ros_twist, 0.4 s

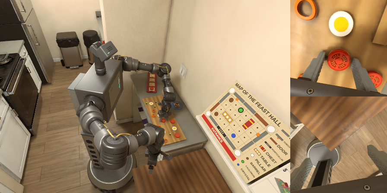R 458 -348 261, 0 0 -100, 0 -100 0, 110. L 492 172 27, 0 0 -100, 89 46 0, 53. Base. Camera 461 -805 1217, -11 72 -69, 98 19 4

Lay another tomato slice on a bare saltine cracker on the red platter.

right_twist: {linear: {x: 0.000, y: 0.000, z: 0.000}, angular: {x: 0.00, y: 0.00, z: 0.00}}
right_gripper: {position: 0.110}
left_twist: {linear: {x: -0.002, y: 0.000, z: -0.001}, angular: {x: 0.00, y: 0.00, z: 0.00}}
left_gripper: {position: 0.042}
cmd_vel: {linear: {x: 0.000, y: 0.000}, angular: {z: 0.000}}
